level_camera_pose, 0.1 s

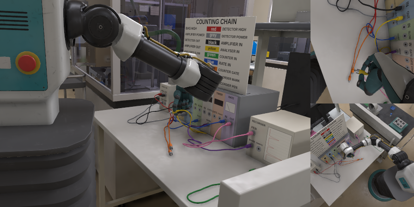R 93 334 1037, -27 69 -67, 22 72 66, 2, tips 18 34 107, 19 57 108, 7 45 63, -10 43 56, -22 42 51. Base. Camera 1266, 1 27 96, 100 -3 0
R523583509473569433522572566002t500500500i500500500m500500500r500500500l500500500 B500500500

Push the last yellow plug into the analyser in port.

R523584510471571436527571565000t501505497i501494497l501499501
